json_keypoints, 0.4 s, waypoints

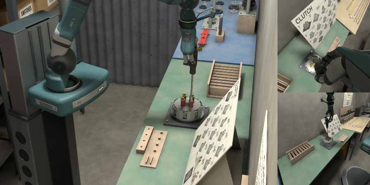R 467 297 297, -12 59 -80, 16 -78 -60, 36, tips 16 20 124, 24 70 126, 6 72 125. Base. Camera 1182 -1097 1041, -50 71 -50, 83 56 -2
{"arm": {"points": [481.5, 225.8, 393.1, 462.4, 318.3, 314.1, 471.4, 274.8, 280.6], "thumb": [15.6, 20.4, 124.2], "index": [24.0, 70.3, 125.5], "middle": [5.7, 71.8, 125.0]}, "base": [0.0, 0.0, 0.000]}

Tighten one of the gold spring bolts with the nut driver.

{"arm": {"points": [417.4, 243.8, 392.1, 474.7, 311.4, 308.6, 453.7, 286.5, 284.1], "thumb": [17.0, 32.4, 122.1], "index": [23.2, 64.7, 124.5], "middle": [5.7, 64.9, 123.3]}}
